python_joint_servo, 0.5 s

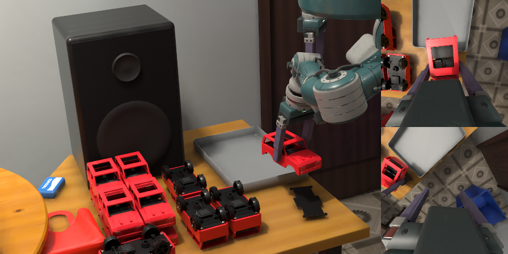R joints 94 18 -79 104 -83 101 -94, 294 -35 239, 0 0 -100, 0 -100 0, 80. L joints 62 66 -77 132 65 -76 32, 291 183 112, 21 -14 -97, -57 -82 0, 66. Torso joints 240. Camera -103 1465 767, 41 -82 -40, -90 -42 -7
right.servo_j([1.637, 0.318, -1.373, 1.808, -1.455, 1.767, -1.634])
right.gripper.move(0.080)
left.servo_j([1.078, 1.143, -1.344, 2.309, 1.138, -1.324, 0.559])
left.gripper.move(0.066)
torso.move(0.240)

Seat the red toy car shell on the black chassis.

left.servo_j([0.984, 1.395, -1.393, 2.370, 1.200, -1.120, 0.028])
left.gripper.move(0.062)
